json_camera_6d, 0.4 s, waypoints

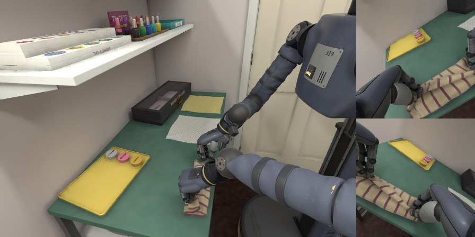R 114 164 749, 2 94 34, -97 -7 24, 0, tips 13 41 125, 19 54 126, 4 52 126, -13 47 121, -28 49 109. L 52 235 616, 11 76 63, 95 10 -29, 0, tips 14 -41 125, 25 -46 124, 4 -50 126, -12 -47 122, -28 -49 109. Base. Camera 1021, -6 -86 -50
{"right": {"position": [0.114, 0.164, 0.749], "rotation": [-0.243, 0.338, -0.909, -0.970, -0.065, 0.235], "gripper": 0.000, "thumb": [0.013, 0.041, 0.125], "index": [0.019, 0.054, 0.126], "middle": [0.004, 0.052, 0.126], "ring": [-0.013, 0.047, 0.121], "little": [-0.028, 0.049, 0.109]}, "left": {"position": [0.052, 0.235, 0.616], "rotation": [0.279, -0.637, 0.718, 0.953, 0.095, -0.286], "gripper": 0.000, "thumb": [0.014, -0.041, 0.125], "index": [0.025, -0.046, 0.124], "middle": [0.004, -0.050, 0.126], "ring": [-0.012, -0.047, 0.122], "little": [-0.028, -0.049, 0.109]}, "base": [0.000, 0.000, 0.000]}

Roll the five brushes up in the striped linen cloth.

{"right": {"position": [0.105, 0.157, 0.747], "rotation": [-0.243, 0.338, -0.909, -0.968, -0.022, 0.251], "gripper": 0.000, "thumb": [0.018, 0.065, 0.115], "index": [0.019, 0.038, 0.120], "middle": [0.005, 0.045, 0.123], "ring": [-0.013, 0.047, 0.121], "little": [-0.028, 0.050, 0.109]}, "left": {"position": [0.046, 0.231, 0.615], "rotation": [0.280, -0.635, 0.720, 0.947, 0.060, -0.315], "gripper": 0.000, "thumb": [0.017, -0.062, 0.116], "index": [0.019, -0.037, 0.119], "middle": [0.005, -0.042, 0.122], "ring": [-0.012, -0.047, 0.122], "little": [-0.028, -0.049, 0.109]}, "base": [0.000, 0.000, 0.000]}
